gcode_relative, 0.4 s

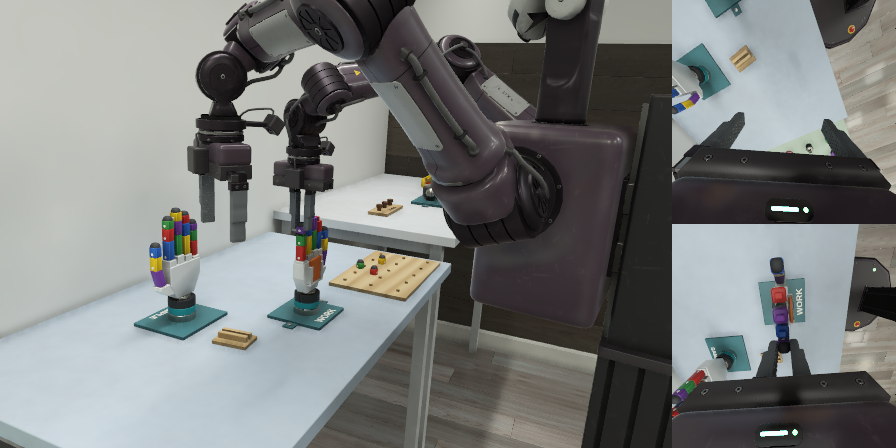R 503 30 209, 0 0 -100, -99 -14 0, 17. L 443 311 271, 0 0 -100, -91 41 0, 110. Base. Camera -105 860 466, 52 -82 -24, -84 -55 5

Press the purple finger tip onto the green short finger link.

T1 G91 G1 X0.3 Y0.1 Z11.6 A0.0 B0.0 C0.0 S0.0
T2 G91 G1 X0.8 Y0.3 Z-0.5
